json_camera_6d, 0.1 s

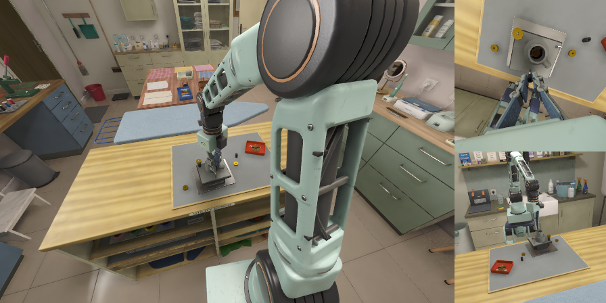R -50 57 658, -1 72 70, 64 -53 56, 13. Base. Camera 649, 0 -72 -69
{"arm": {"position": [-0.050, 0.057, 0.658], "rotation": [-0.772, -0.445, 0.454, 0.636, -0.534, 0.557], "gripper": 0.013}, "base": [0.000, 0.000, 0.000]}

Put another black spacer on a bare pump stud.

{"arm": {"position": [-0.050, 0.059, 0.659], "rotation": [-0.772, -0.445, 0.454, 0.636, -0.534, 0.558], "gripper": 0.008}, "base": [0.000, 0.000, 0.000]}
